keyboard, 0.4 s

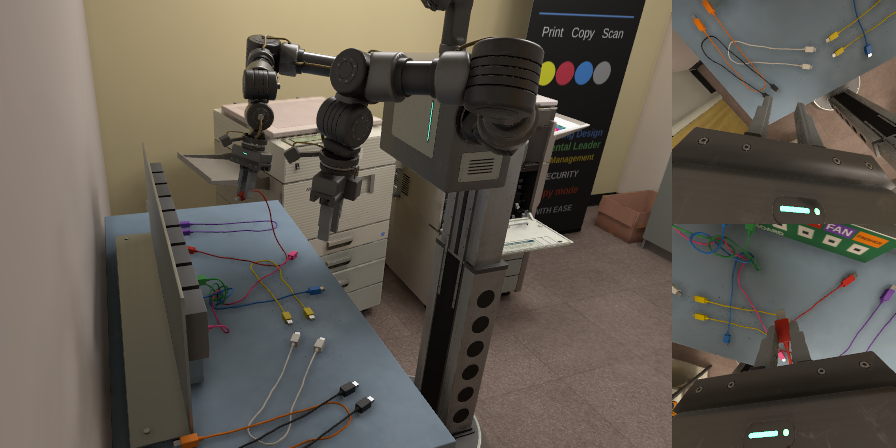R -213 557 1344, -16 97 -20, -78 0 63, 17. L 12 438 902, -8 100 3, 38 0 92, 32. Base. Camera 789, 3 43 90, 100 -6 0

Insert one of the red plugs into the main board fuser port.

R> a4 f10 s3 e1 j1 x17
